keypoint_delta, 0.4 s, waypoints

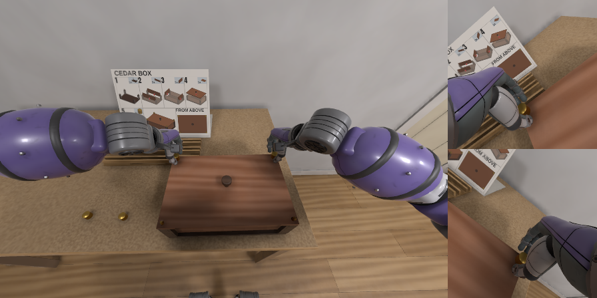R 169 392 320, 0 100 0, -11 0 99, 29, tips 16 25 124, 21 69 125, 4 68 125, -12 69 122. L -158 390 311, 0 100 0, -6 0 -100, 28, tips 15 -25 125, 21 -68 125, 4 -68 125, -13 -69 122. Base. Head 0 49. Camera 521, 0 75 66, 100 0 0

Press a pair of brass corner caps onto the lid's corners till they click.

R500485500500500505500500496t500500500i500500501m499501500r500500500 L500487500500501496501501505t500501499i500500500m499500500r500500500 B499500500 E501500
